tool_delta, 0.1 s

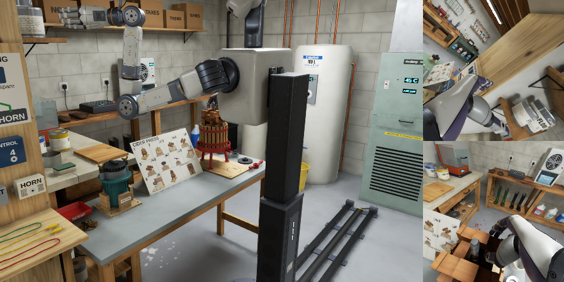R 7 415 1995, -28 90 -33, -75 1 66, 37, tips 14 20 124, 24 73 126, 6 73 125, -10 41 60, -22 41 54. L -492 -100 1234, -78 0 62, 62 -1 78, 96, tips 15 12 123, 21 -106 124, 4 -106 125, -13 -107 122, -28 -104 102. Base. Camera 781, 0 30 95, 100 0 0

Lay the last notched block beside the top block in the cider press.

R501500487500500500499t500500501i500500500m500500500r500500504l500500501 L500500500 B500500500
